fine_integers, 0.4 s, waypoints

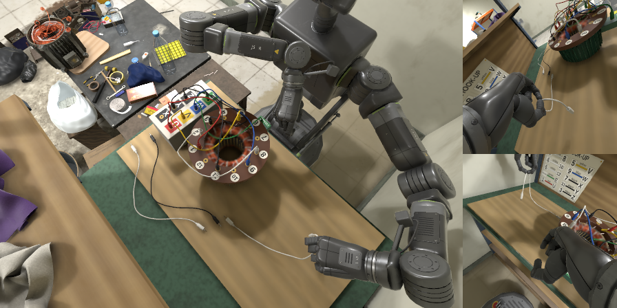R 304 155 152, -12 32 -94, 94 34 0, 14, tips 17 26 106, 18 67 108, 7 44 74, -10 41 66, -22 39 59. L 542 428 196, 10 -15 -98, -52 83 -18, 0, tips 18 -39 107, 19 -52 108, 7 -45 63, -10 -43 56, -22 -42 51. Base. Camera 687 294 832, -23 -29 -93, -74 67 -2
30367,15534,15227,-16274,-23300,-2851,1426,1750,2622,10594,1753,6732,10788,659,4363,7374,-1012,4075,6585,-2167,3903,5920,54207,42760,19629,-8531,29567,-2620,0,1779,-3931,10723,1905,-5169,10826,670,-4485,6277,-1018,-4282,5583,-2171,-4151,5107,0,0,0

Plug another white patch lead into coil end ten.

30378,15513,15291,-16284,-23290,-2847,1437,1745,2616,10597,1755,6738,10784,660,4438,7308,-1013,4073,6596,-2141,3907,5926,54332,42722,28241,-8536,29578,-2583,0,2057,-5706,9451,2295,-3511,9589,668,-4462,6341,-1023,-4277,5573,-2133,-4149,5116,-9,-10,3
